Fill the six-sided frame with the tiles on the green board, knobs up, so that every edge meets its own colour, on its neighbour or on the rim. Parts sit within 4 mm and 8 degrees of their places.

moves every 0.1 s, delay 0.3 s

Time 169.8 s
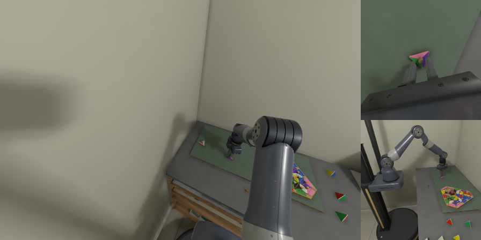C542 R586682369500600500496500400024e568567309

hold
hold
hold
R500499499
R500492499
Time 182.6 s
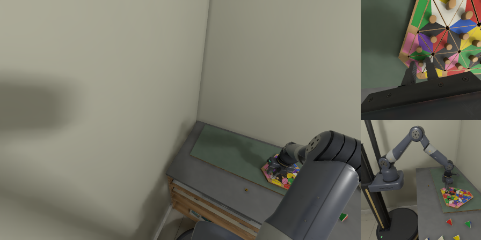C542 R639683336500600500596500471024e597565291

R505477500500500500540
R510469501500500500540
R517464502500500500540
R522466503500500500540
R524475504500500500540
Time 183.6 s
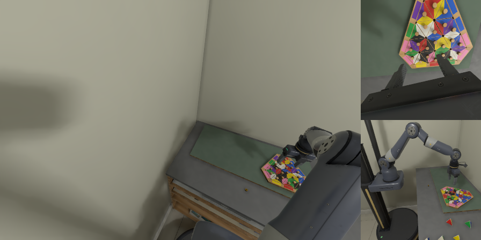C542 R650659338500600500596500471078e597561286

hold
hold
hold
hold
hold
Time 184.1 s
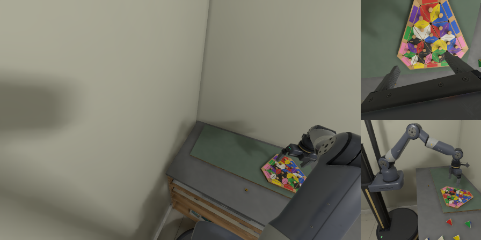C542 R653658339500600500596500471109e599562287

hold
hold
hold
hold
hold
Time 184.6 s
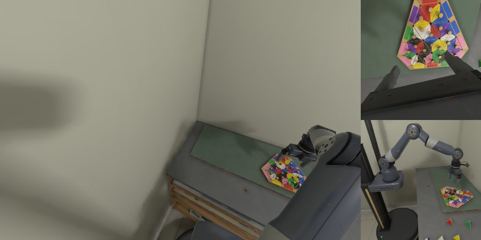C542 R653658339500600500596500471109e599562287

hold
hold
hold
hold
hold
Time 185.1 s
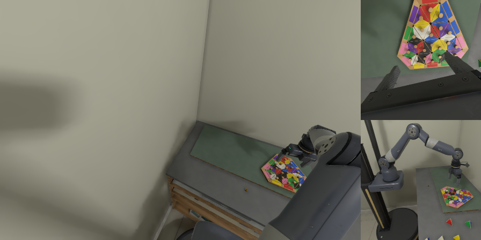C542 R653658339500600500596500471109e599562287

done
